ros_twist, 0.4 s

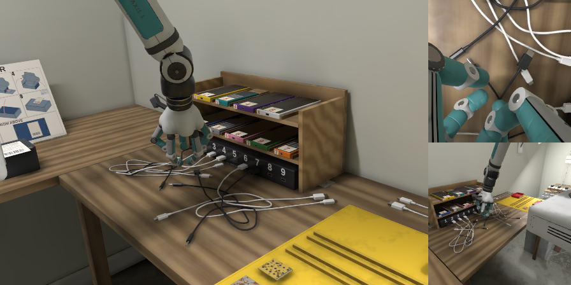R 559 109 75, 10 25 -96, 75 -65 -9, 38, tips 0 -30 133, -20 7 93, 18 24 133, -12 17 144, -20 -6 145. Base. Camera 159 -779 459, 45 82 -34, 86 -50 -7

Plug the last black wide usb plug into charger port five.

twist: {linear: {x: 0.000, y: 0.000, z: 0.000}, angular: {x: 0.00, y: 0.00, z: 0.00}}
gripper: {position: 0.028}
thumb: {thumb_x: 0.000, thumb_y: 0.000, thumb_z: 0.000}
index: {index_x: 0.000, index_y: 0.000, index_z: 0.000}
middle: {middle_x: 0.000, middle_y: 0.000, middle_z: 0.000}
ring: {ring_x: 0.029, ring_y: -0.040, ring_z: -0.038}
little: {little_x: 0.048, little_y: 0.016, little_z: -0.038}
cmd_vel: {linear: {x: 0.000, y: 0.000}, angular: {z: 0.000}}
